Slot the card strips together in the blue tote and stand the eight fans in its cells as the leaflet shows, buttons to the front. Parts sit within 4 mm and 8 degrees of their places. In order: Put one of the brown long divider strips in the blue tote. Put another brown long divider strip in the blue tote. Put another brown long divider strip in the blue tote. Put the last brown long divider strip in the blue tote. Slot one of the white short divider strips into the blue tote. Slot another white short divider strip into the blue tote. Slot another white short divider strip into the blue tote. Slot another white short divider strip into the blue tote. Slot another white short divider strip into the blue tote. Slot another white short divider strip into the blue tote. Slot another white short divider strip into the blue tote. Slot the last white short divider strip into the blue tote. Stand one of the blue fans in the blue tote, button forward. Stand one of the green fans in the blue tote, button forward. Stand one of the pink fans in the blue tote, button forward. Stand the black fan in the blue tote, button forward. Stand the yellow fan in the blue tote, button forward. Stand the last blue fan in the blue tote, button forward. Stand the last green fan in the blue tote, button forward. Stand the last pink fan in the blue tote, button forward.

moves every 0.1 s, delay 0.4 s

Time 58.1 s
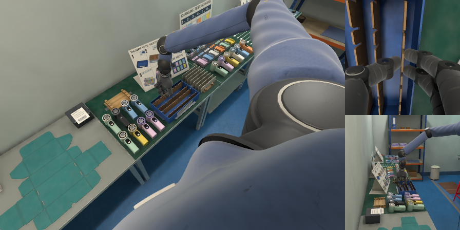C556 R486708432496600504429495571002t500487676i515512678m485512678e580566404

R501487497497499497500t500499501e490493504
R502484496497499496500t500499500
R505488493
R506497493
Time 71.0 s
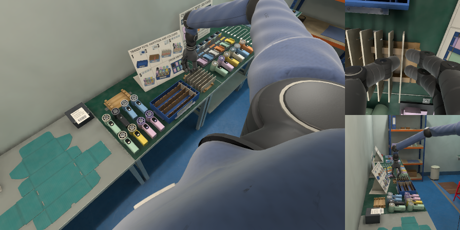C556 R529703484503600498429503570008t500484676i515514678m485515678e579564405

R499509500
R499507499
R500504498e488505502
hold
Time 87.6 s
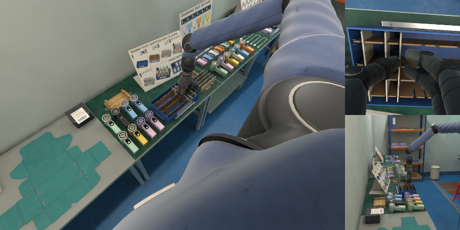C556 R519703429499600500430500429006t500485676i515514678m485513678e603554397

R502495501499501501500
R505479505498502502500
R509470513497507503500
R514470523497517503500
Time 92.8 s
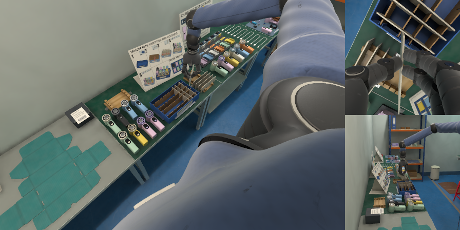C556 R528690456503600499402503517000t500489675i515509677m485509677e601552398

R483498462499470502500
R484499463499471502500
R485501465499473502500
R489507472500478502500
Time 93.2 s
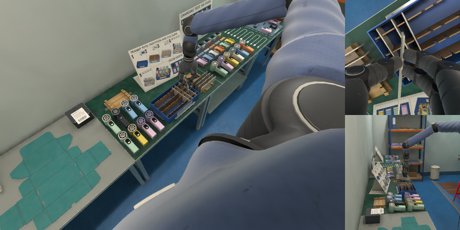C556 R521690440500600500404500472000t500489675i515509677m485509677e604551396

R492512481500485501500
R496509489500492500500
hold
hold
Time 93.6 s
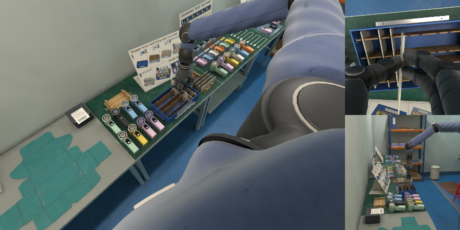C556 R515691426498600499423498436000t500489675i515509677m485509677e606551395

hold
R500500499498500502500
R500503500497500503500
R501506499497500502500e498502501
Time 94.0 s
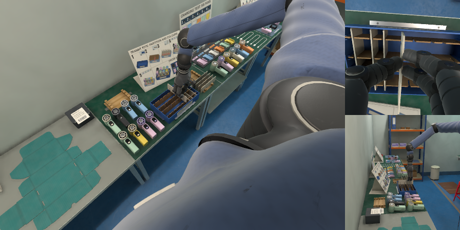C556 R513694422498600499430498428000t500489675i515509677m485509677e604553396

R500509499499500501500e496502502
R499512499e494503503
R500516498e493508503
R499516499e493508503
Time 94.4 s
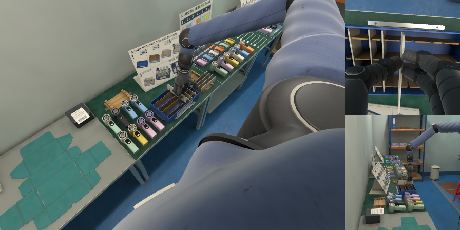C556 R513695422495600496430494429000t500489675i515509677m485509677e605553396

R500515499
R500513498
R500509498
R500504499
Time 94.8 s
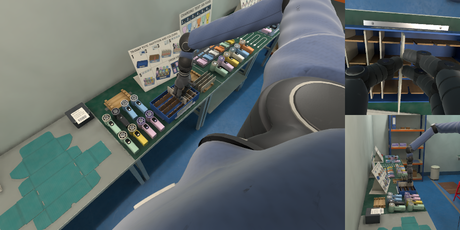C556 R513701422495600495430493429000t500489675i515509677m485509677e603554397

hold
hold
hold
Rt500510496i500492497m500492497
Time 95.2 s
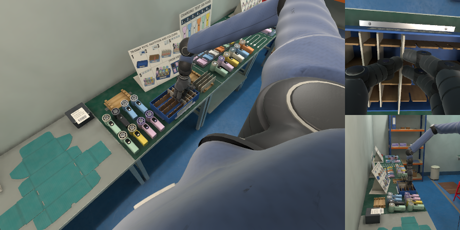C556 R513707422495600495430493429000t500489675i515509677m485509677e601556398

Rt500501500i500499500m500499500
Rt500499500i500501500m500501500
Rt500498500i500502500m500502500
Rt500499499
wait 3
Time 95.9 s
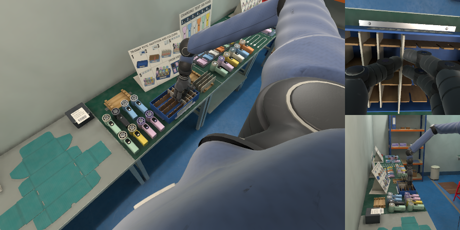C556 R513707422495600496430493429000t500487676i515510678m485510678e600557398

R499495498501500499500
R497488496504500496500
R494485494505500495500
R492489491
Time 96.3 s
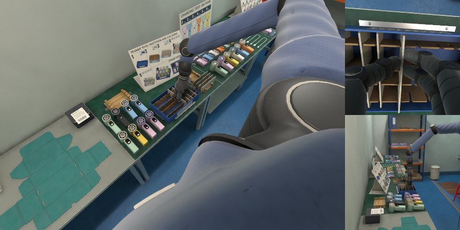C556 R513707422495600496430493429002t500486675i515511678m485511678e600557398

R493498492
R496508494
R499511497i500502500m500502500
R500508498t500499501m500503500
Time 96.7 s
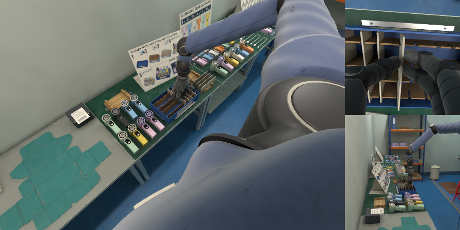C556 R512704421499600500430499428002t500486675i515511678m485511678e599555398

R502496501499501501500i500503500
R506480505498501502500t500498501e513490495
R512470513498507503500
R518470523497517502500
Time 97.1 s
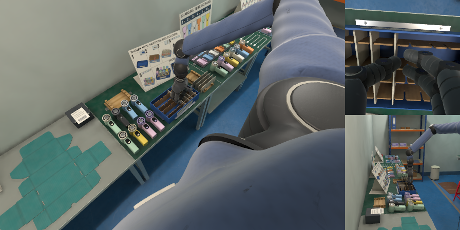C556 R510706420500600500430500428003t500486675i515511677m485511678e597557399

R522478530498524501500
R521489533499528499500
R520496532500530498500
R519499531500530498500e497501502
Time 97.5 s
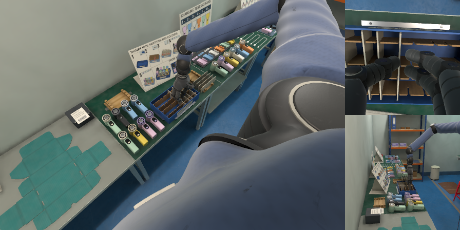C556 R513700422497600498427497431007t500485676i515514678m485514678e602554397

R520498531500530498500
R519498530501530498500
R521499530501530497500
R520498531501530497500
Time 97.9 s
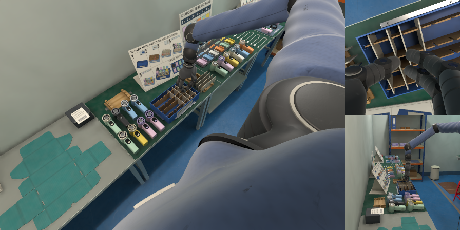C556 R521695436496600497407496464007t500484676i515514678m485514678e607553395

R519498531500530498500
R520500530500530498500e488503506
R520502530501529498500
R518504529501528498500
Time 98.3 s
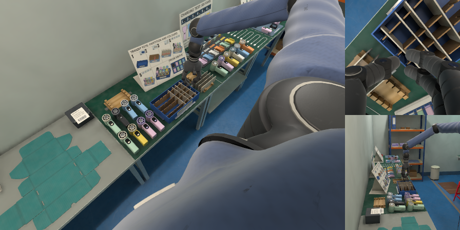C556 R530695449498600498400499507007t500484676i515514678m485514678e606553395

R515510524501523498500
R511517516501516498500
R506516509501510499500
R502508502
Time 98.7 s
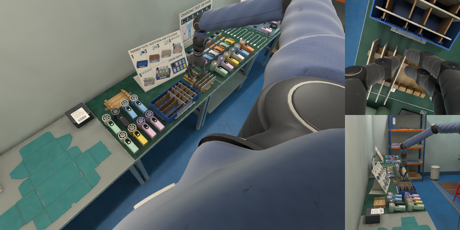C556 R538696463500600498413501549007t500484676i515514678m485514678e603555396

hold
R501497498
hold
hold
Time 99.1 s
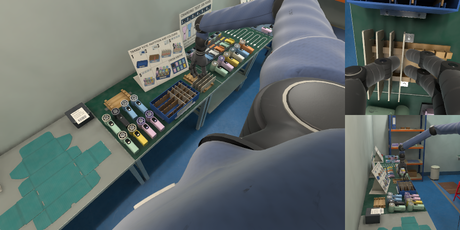C556 R543703471502600497428504570007t500484676i515514678m485514678e598559398

R499505499499500498500
R499512499498500497500
R498514499
R499511499
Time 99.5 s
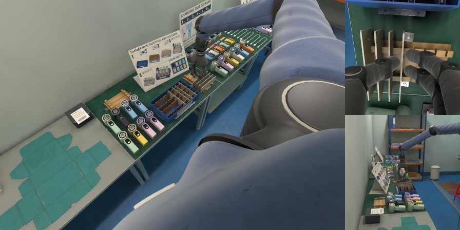C556 R543703471502600498429503570007t500484676i515514678m485514678e598559398

R500507499
R499505499
R499502499
R499500499
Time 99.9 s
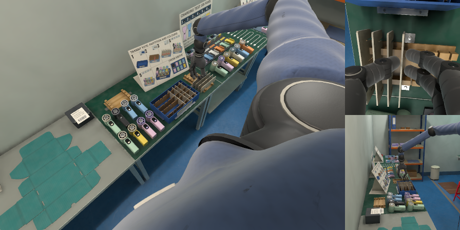C556 R543707471505600496429506570007t500484676i515514678m485514678e594562400

hold
hold
hold
Rt500504500i500496500m500495500
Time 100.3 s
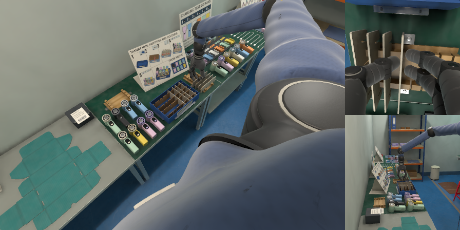C556 R543711471504600496429506570007t500484676i515514678m485514678e592563400

R501498498
R501498497t500504500m500495500
R501498497t500499500i500496500m500495500
Ri500496500m500500499
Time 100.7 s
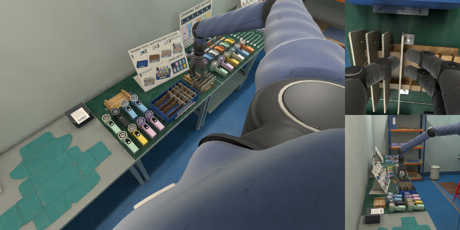C556 R543711471505600496429506570007t500484676i515514678m485514678e592564400

R500495498t500501500i500501500m500499499
R499482499t500511496i500496498m500494497e498494502
R497467498500498500500t500519492i500490495m500487495e502487502
R492455490500492500500t500523488i500484492m500482491e510482498
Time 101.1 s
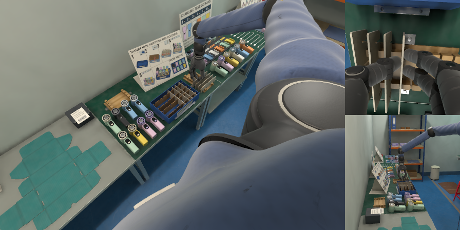C556 R543711471505600496429506570001t500487677i515511678m485510679e593563400

R487454480500484500500t500521489m500482492e514480495
R480465471500476501500i500483492
R477481464499471502500
R476493461499469501500
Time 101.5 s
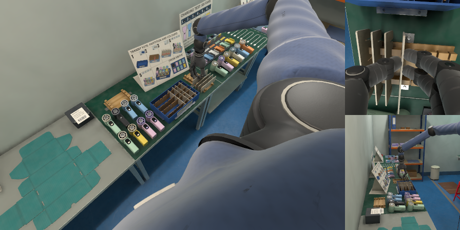C556 R543704471504600496428506569000t500489676i515510678m485509678e595559399

R476498461499469501500
R476499461499469502500
R477498461499469502500e502498499
R476497460499469502500e500498500
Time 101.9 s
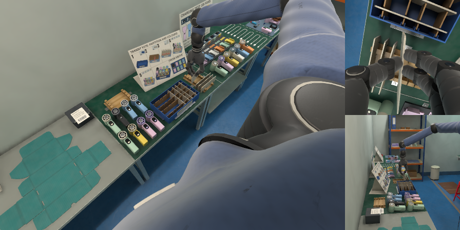C556 R535690461504600498410504544000t500490676i515509677m485509678e602552397

R476497460499469502500e498499501
R476498461499469502500e498499501
R477498462500470502500e496499502
R477499462499471502500e496501502
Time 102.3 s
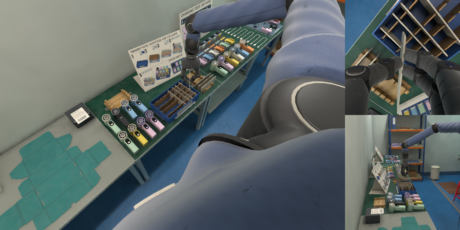C556 R526690445502600499400502500000t500490676i515509677m485509678e605551395

R479501465499472502500e494502503
R483507472499478502500e492503504
R488512480500485502500
R495509489500492501500
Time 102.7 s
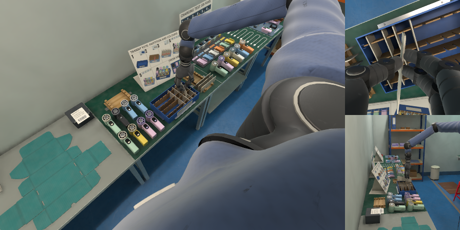C556 R516690430500600500410500457000t500490676i515509677m485509678e604551396

hold
R500498499
hold
hold
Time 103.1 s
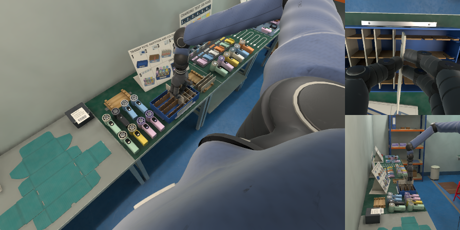C556 R509693418498600499428498430000t500490676i515509677m485509678e601551398

R500500498499499502500
R500503499498498504500
R501506499498498503500
R501509498
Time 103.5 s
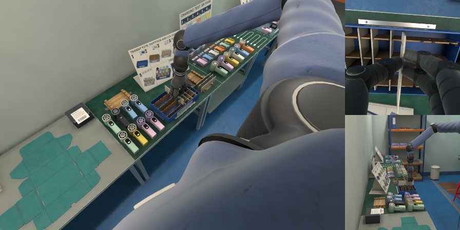C556 R508694417497600499430497428000t500490676i515509677m485509678e601552398

R499513498
R499516499t500520490m500482491
R499516499
R501515499
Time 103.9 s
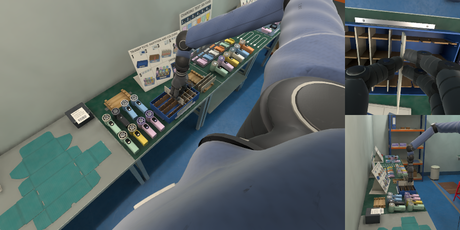C556 R508695417494600496432493427000t500490676i515509677m485509678e603553397

R500512499
R500509498
R500505498
hold
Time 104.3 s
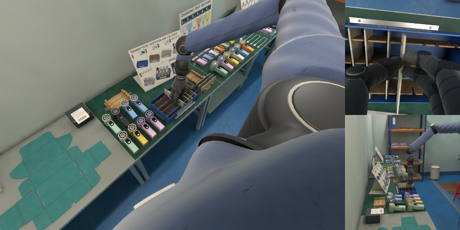C556 R508702417494600496432493427000t500490676i515509677m485508677e600555398

hold
hold
Rt500510496i500492497m500490496
Rt500499500i500499500m500499500
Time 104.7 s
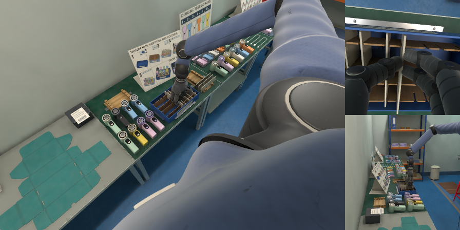C556 R508707417494600496432493427000t500490676i515509677m485508677e599557398

Rt500499500i500501500m500501500
Rt500498500i500503500m500503500
Rt500499499
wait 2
Rt500499500i500501500m500502500
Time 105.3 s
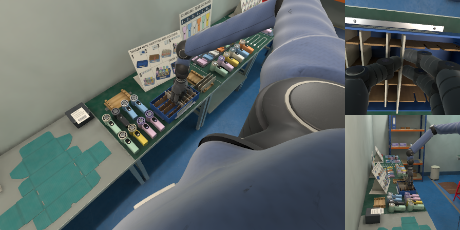C556 R508707417494600496432493427000t500487676i515510678m485509678e599557398

R499494498501501498500t500498501e494497503
R497487496504503495500i500501500m500502500e490494505
R493485494504503494500i500501500m500502500
R492489491
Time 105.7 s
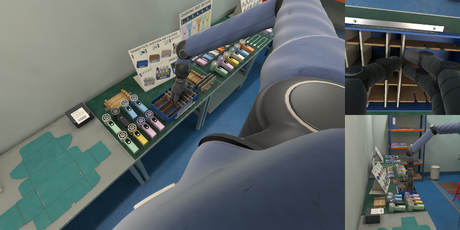C556 R508707417494600496432493427003t500486675i515513678m485512678e599557398

R493498492
R496508494
R499512497
R499509498
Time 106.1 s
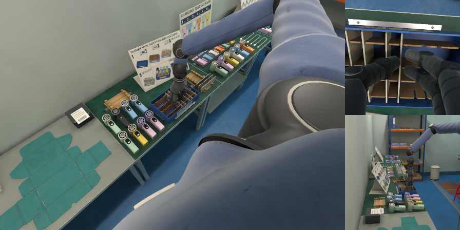C556 R507704416499600500430499429006t500485676i515514678m485514678e596556400

R502496501500500501500
R506479505499500503500
R514469513498505504500
R523470523498515503500e529489487
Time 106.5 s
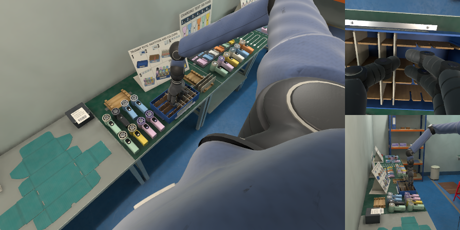C556 R506706415500600500430500429007t500485676i515514678m485515678e593557401

R527478530498524501500e523492489
R527489533499529499500e514497493
R526497532499530498500e508499496
R526499532500530498500
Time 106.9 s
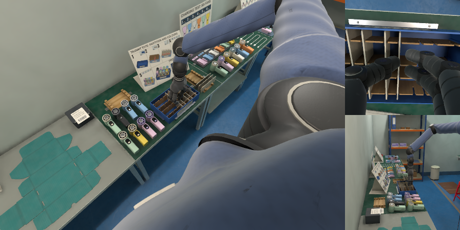C556 R508700417497600498428497431007t500485676i515514678m485515678e600555398

R526498531500530498500
R526498530500531497500
R527498530501531497500
R527499531501530497500
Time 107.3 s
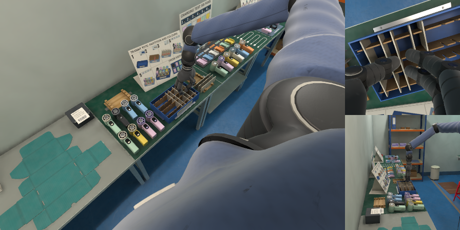C556 R519695431496600498407495463007t500485676i515514678m485515678e607552395

R526499532501530498500e496502502
R526499531500530498500e493503504
R526501530500530498500e491504505
R525505528500528498500
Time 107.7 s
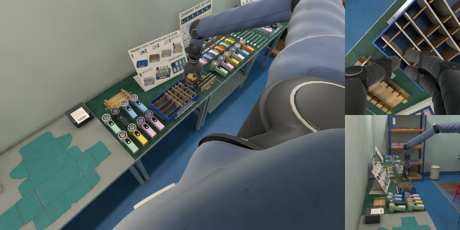C556 R530695444499600498400499507007t500485676i515514678m485515678e609553393

R520510524501524498500
R514517517501517498500
R508516509501510499500
hold
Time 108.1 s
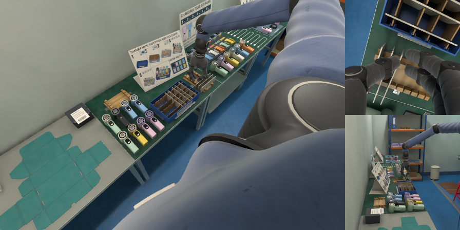C556 R541696458501600498413502549007t500485676i515514678m485515678e608554394

R500500499
hold
hold
R499505499499500498500
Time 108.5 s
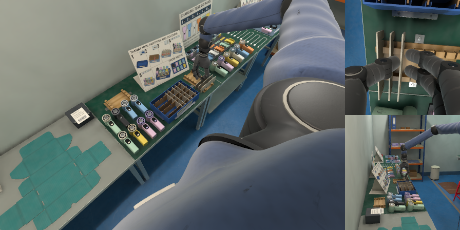C556 R548703466502600497429504570007t500485676i515514678m485515678e604558396

R499511499498500497500
R498513499
R500511499
R499508500
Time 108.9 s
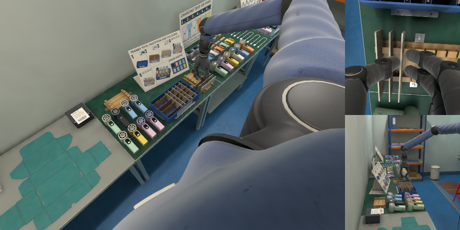C556 R548703466502600498429503570007t500485676i515514678m485515678e604558396

R499506500
R499503499
hold
hold
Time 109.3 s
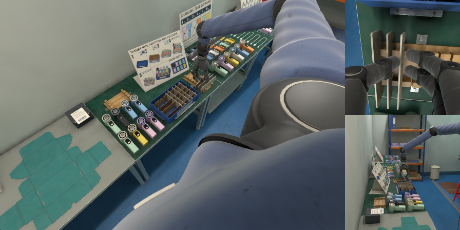C556 R548709466505600496429506570007t500485676i515514678m485515678e599561397

hold
Rt500504500i500496500m500495500
hold
R501497498t500505500i500496500
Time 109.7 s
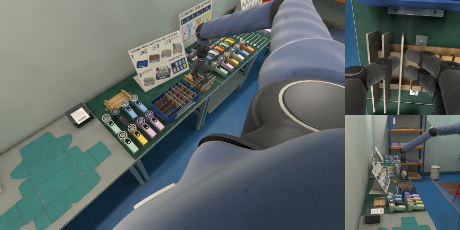C556 R547711467505600496429506570007t500485676i515514678m485515678e598562398

R501497497t500499500i500496500m500495500
Rt500501500i500499500m500499500
R500496498t500509496i500494497m500493497
R499483499t500519491i500489495m500488494e498494502
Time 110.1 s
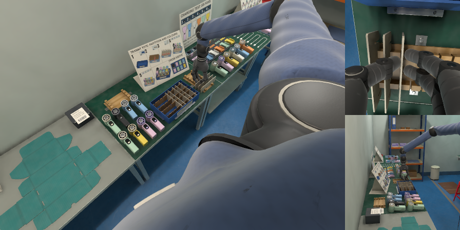C556 R547711467505600496429506570003t500487677i515512678m485512678e598562398

R497467498500498500500t500523488i500484493m500484492e503488501
R490455490500492500500i500485493m500484492e509483498
R482453480500485501500i500484493m500483492e512483496
R474465470500477501500
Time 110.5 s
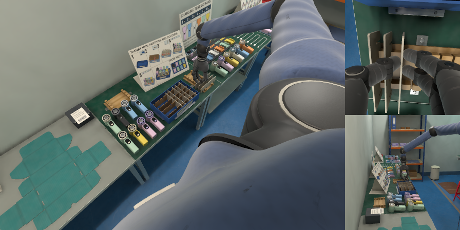C556 R548710466505600496429506570000t500487677i515510678m485510678e598562398

R469481463499471501500
R467494459499469501500
R467498458499469502500
R468499458499469502500e495498503
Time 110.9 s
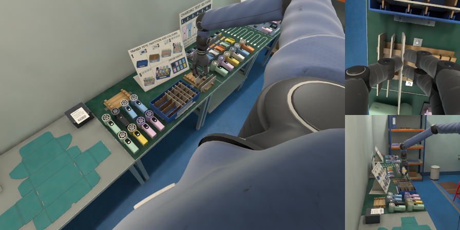C556 R544694463504600497422505562000t500489676i515509677m485509677e605554395

R468498458499468502500e493497504
R467497458500468502500e491498505
R468498458500469502500
R468497458499469502500
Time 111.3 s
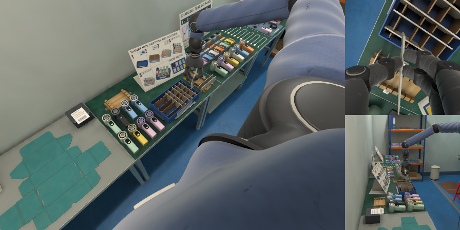C556 R531690448503600499403503524000t500489676i515509677m485509677e607552395

R469498459499470502500
R469499460499470502500
R471500463500472502500e485501507
R477506470500478502500e484501507
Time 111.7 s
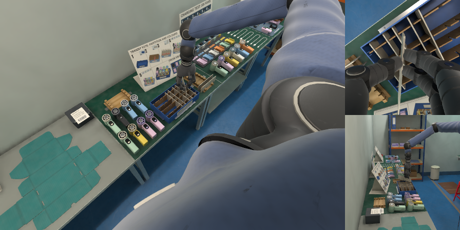C556 R517690431501600500402501478000t500489676i515509677m485509677e604551396

R485512479500486501500e486504506
R493510489499493500500e493507503
Re498504501
R500498499500500501500
